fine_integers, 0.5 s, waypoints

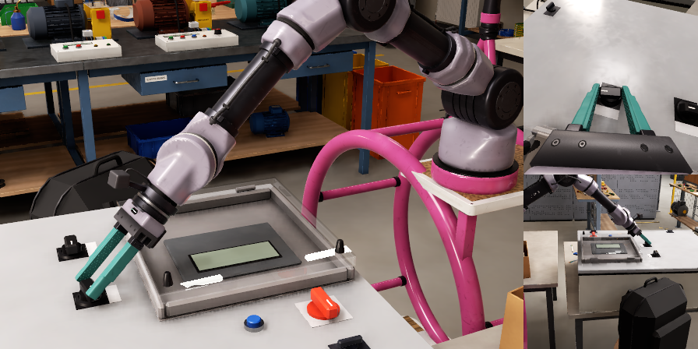R 360 -950 1028, 10 -73 -67, -99 -14 0, 41. Camera 1305 -1081 1583, -85 38 -38, 41 91 0
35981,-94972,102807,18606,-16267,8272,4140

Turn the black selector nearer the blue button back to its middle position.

36040,-94986,102780,16629,-17683,7352,3114
